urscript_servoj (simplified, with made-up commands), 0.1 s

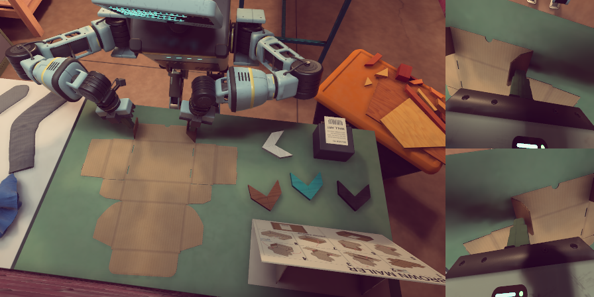R joints 138 50 -86 121 -72 85 -109, 444 -163 63, 0 23 -97, -1 97 23, 0. L joints 146 34 -95 117 -71 74 -97, 439 62 65, 1 -24 -97, -1 97 -24, 0. Torso joints 254. Base. Camera 946 189 899, -46 -1 -89, -7 100 2
right: servoj([2.4070, 0.8769, -1.5003, 2.1033, -1.2650, 1.4837, -1.9045])
right: rq_move(255)
left: servoj([2.5558, 0.5887, -1.6632, 2.0396, -1.2397, 1.2963, -1.6981])
left: rq_move(255)
set_torso([0.254])
set_base([0.000, 0.000, 0.0000])

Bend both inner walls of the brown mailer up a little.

right: servoj([2.4365, 0.9531, -1.5195, 2.0612, -1.2438, 1.5281, -2.0180])
left: servoj([2.5662, 0.6755, -1.6654, 2.0322, -1.2215, 1.3566, -1.7883])
set_torso([0.252])
